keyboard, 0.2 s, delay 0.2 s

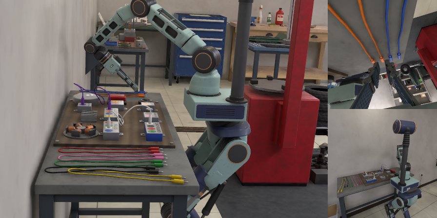R -121 500 2314, 72 69 8, -10 0 99, 18. Base. Camera 548, 1 25 97, 100 -5 0

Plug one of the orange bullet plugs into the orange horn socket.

> d8 f9 w1
